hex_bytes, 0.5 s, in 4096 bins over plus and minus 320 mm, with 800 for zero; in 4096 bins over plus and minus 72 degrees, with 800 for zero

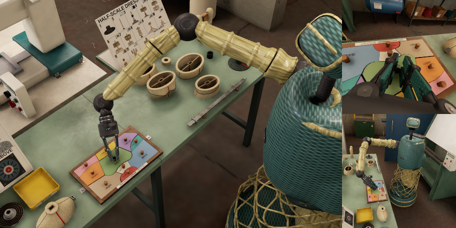R -273 1368 942, 19 63 -76, -97 0 -24, 14. Camera 2176, -2 76 65, 100 2 0

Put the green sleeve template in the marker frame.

87C80276A8077FE80A80A
